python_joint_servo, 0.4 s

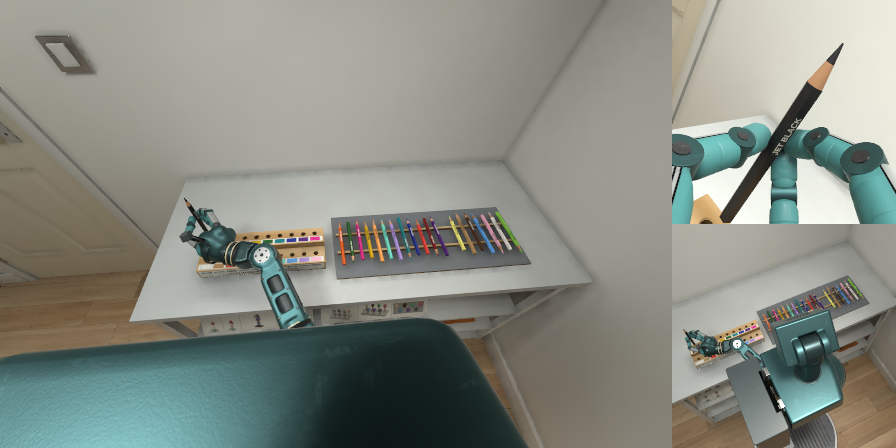R joints -115 25 76 81 -51 14, -294 549 182, -57 82 0, 82 57 0, 8, tips 0 -19 152, 7 4 152, -8 4 152. Torso joints 569. Base. Head 85 52. Camera 33 75 717, 6 61 -79, 100 -9 0
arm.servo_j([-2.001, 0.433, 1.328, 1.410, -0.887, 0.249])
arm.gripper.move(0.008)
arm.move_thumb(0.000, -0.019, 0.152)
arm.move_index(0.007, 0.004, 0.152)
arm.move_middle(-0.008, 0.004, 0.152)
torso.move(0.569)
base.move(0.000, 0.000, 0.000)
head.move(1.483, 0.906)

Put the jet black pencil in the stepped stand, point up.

arm.servo_j([-1.999, 0.432, 1.331, 1.411, -0.890, 0.250])
arm.gripper.move(0.000)
arm.move_thumb(0.000, -0.014, 0.150)
arm.move_index(0.003, 0.002, 0.150)
arm.move_middle(-0.005, 0.003, 0.151)
base.move(-0.018, 0.000, -0.001)
head.move(1.481, 0.907)
